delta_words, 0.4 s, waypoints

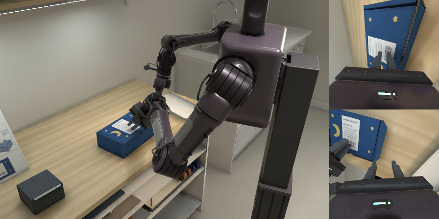R -30 697 1327, -22 96 -16, 22 21 95, 44. L -140 752 1186, -53 77 36, 63 64 -43, 14. Base. Camera 850, 1 49 87, 100 -1 0

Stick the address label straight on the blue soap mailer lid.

R left 1 down 2 away 2 tipaway 0 L left 1 up 16 near 2 tipaway 0 open 1 B500500500
